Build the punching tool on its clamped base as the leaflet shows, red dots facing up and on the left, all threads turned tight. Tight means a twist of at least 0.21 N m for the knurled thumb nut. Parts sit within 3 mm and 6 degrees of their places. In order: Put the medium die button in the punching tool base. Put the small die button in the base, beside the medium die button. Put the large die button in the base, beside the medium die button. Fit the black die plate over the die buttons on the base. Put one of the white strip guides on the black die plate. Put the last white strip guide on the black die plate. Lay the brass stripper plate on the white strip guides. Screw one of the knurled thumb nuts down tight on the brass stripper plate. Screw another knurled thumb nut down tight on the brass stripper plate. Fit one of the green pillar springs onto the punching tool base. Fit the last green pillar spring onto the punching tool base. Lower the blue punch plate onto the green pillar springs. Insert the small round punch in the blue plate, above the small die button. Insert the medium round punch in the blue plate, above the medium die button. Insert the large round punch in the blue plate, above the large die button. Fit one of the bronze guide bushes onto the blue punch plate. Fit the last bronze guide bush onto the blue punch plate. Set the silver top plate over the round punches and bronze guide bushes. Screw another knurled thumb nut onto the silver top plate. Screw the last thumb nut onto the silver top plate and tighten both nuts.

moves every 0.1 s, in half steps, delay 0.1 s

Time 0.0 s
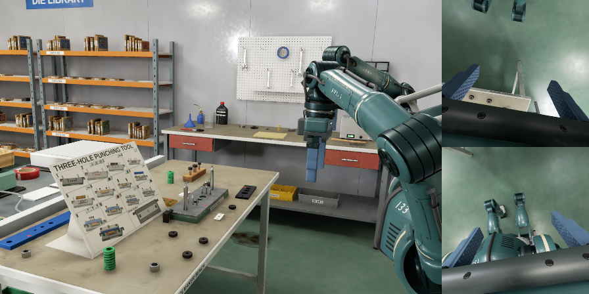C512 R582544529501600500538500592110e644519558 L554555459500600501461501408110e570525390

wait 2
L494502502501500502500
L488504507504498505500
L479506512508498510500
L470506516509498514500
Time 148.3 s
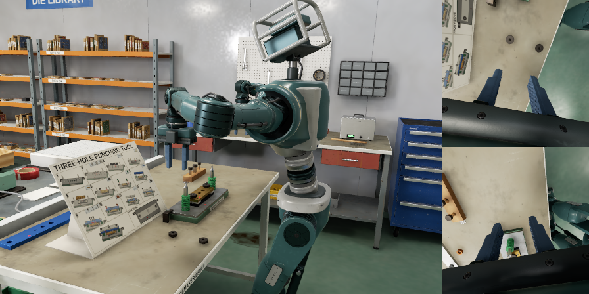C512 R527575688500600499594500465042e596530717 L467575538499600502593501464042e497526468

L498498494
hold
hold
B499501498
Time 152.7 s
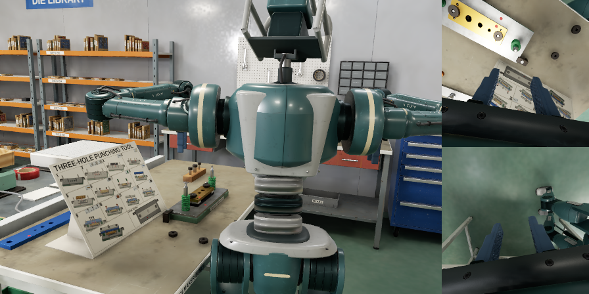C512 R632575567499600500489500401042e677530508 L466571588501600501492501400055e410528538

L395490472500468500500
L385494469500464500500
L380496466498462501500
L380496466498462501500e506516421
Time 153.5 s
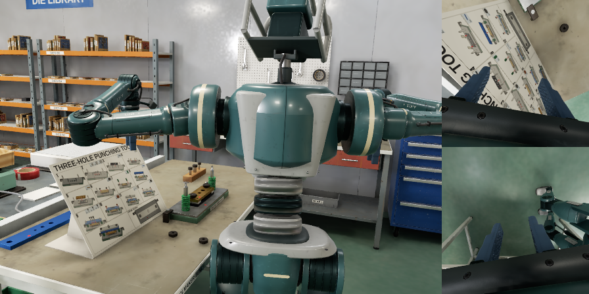C512 R632575567499600500489500401042e677530508 L421567575501600501540500408078e410539505

L378496467499462503500e512436459
L381496468499464503500e511434472
L379498469501464502500e506454489
L379502469501464502500e500484504
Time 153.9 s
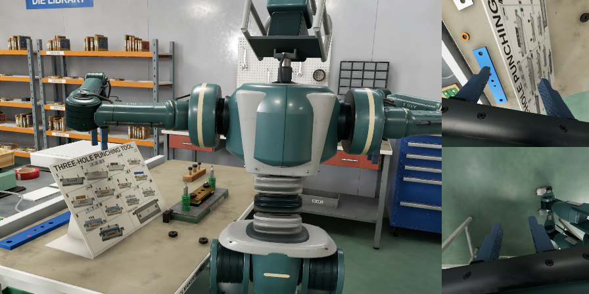C512 R632575567499600500489500401042e677530508 L395567568501600501563500423078e412526496

L377510470501462502500
L382518470501462502500
L386530471499464503500
L395544472499468503500
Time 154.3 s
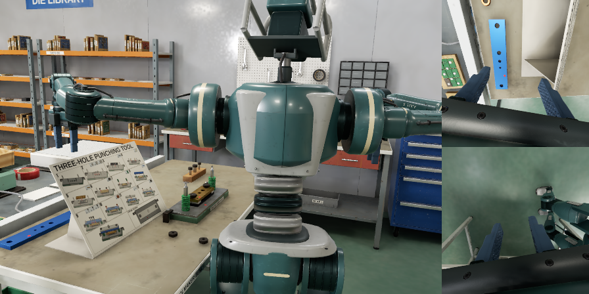C512 R632575567499600500489500401042e677530508 L371568561501600502582500442078e411524498

L421562479501476502500
L447578486501484502500e494518524
L474600495e494524517
L491618499e496524512
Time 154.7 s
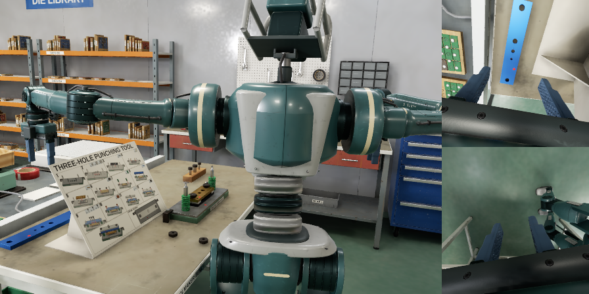C512 R632575567499600500489500401042e677530508 L354580556501600502591500458078e410526505

L499628503e496524517
L500632500e495524526
Re500500500 L502630499e496526540
L502622499500500500500e495524555
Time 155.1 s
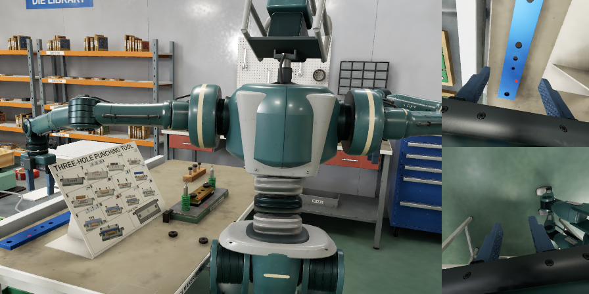C512 R632575567499600500489500401042e677531508 L352606556500600502591501459078e409531510

L500596500e498512561
L499568496e500504556
L498536494
L499512498
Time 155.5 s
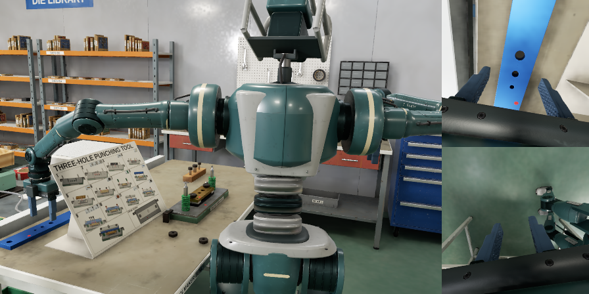C512 R632575567499600500489500401042e677530508 L352627556500600501591501459078e408534522

hold
hold
hold
hold
Re499488498 L503516501e502494533
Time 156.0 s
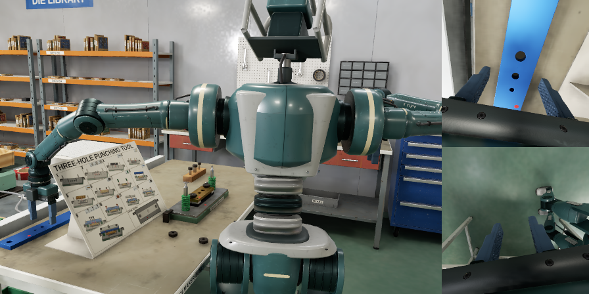C512 R632575567499600500489500401042e677530508 L352629556500600502591501459078e408535523

L504532500
L500534500
L497528499
L499514498
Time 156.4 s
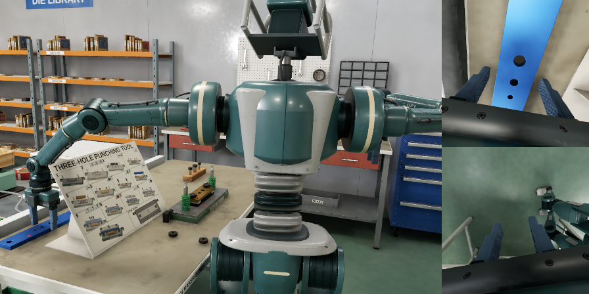C512 R632575567499600500489500401042e677529508 L353635556500600501591501459078e409535531

L500506500
hold
L500500500
hold
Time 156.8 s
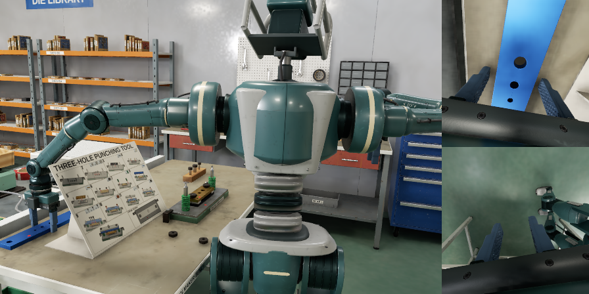C512 R632575567499600500489500401042e677529508 L353636556500600501591501459078e409536535

hold
L500500500500500500460
L500500500500500500460
L500500500500500500460
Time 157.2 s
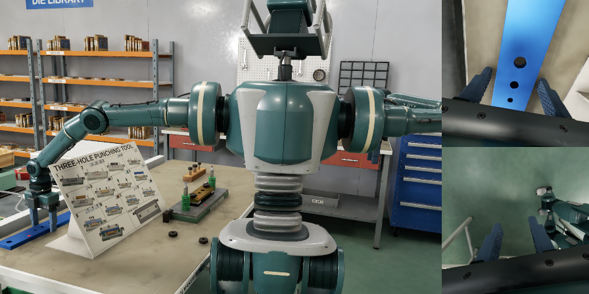C512 R632575567499600500489500401042e677529508 L353636556500600502591501459068e409536534

L500500500500500500460
L500500500500500500490
L500500500500500500490
L500498500500500500490
L500488500
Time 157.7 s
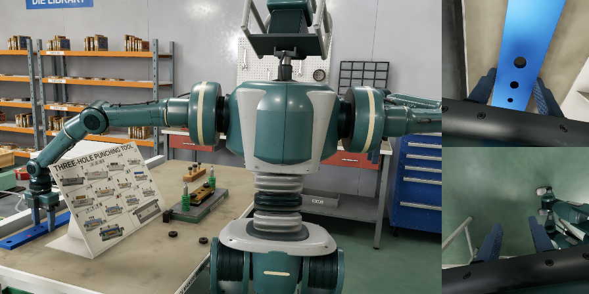C512 R632575567499600500489500401042e677529508 L353636556500600502591501459058e409536534

L500470500
Re500502500 L500442500e490474435
Re500504500 L501418502e494468427
Re500504500 L500398500e498462428
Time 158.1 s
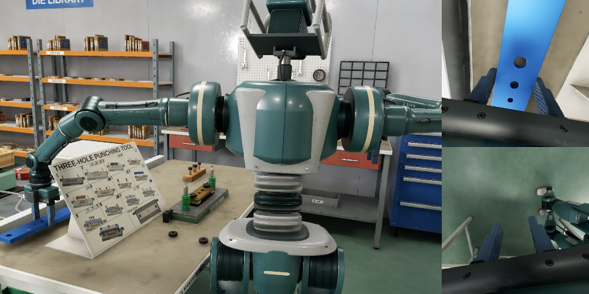C512 R631574567499600500489500401042e677529508 L353628556500600501591501459058e408533527

L498386501e502466433
Re500498500 L498380501e506466444
L499380503e508468454
L501380504
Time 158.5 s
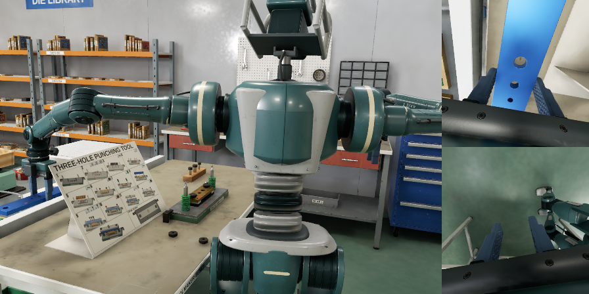C512 R631574567499600500489500401042e677530508 L352605556500600501591501459058e408526513

L501382504
L504384505
L510394505
L534408511501500502500
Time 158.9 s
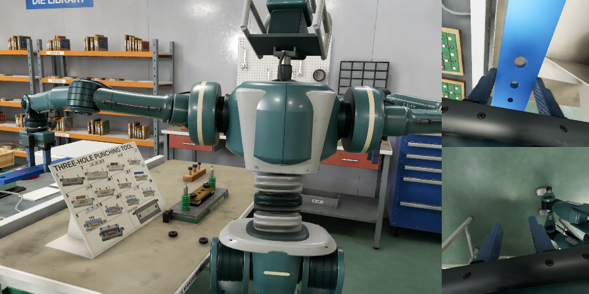C512 R631574567500600500489500401042e677530508 L353581557500600501591500459058e410519507

L562426517e510480464
L588444524500500500500e514482458
L603462529
L610478531
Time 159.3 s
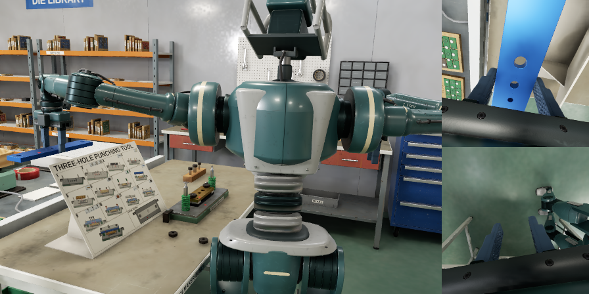C512 R632574567499600500489500401042e677530508 L367567560499600501591501459058e412514501

L613486532501500497500
L613492532
L613498532e503498492
Re499492498 L613502532e499504503
